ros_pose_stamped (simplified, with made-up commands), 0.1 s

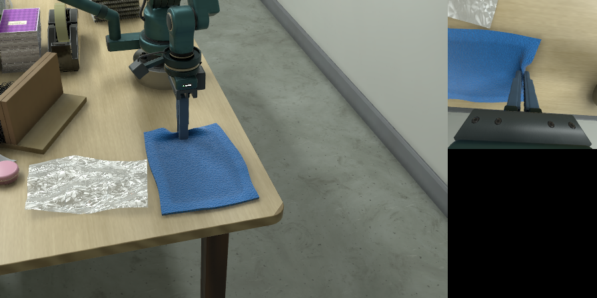R 257 -18 16, 0 0 -100, -100 0 0, 5. Camera 1114 -204 641, -76 24 -61, 28 96 4
pose: {position: {x: 0.2572, y: -0.0176, z: 0.0162}, orientation: {x: -0.706, y: 0.708, z: -0.001, w: 0.000}}
gripper: {position: 0.0047}

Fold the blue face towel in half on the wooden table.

pose: {position: {x: 0.2618, y: -0.0175, z: 0.0152}, orientation: {x: -0.705, y: 0.709, z: -0.002, w: 0.000}}
gripper: {position: 0.0022}
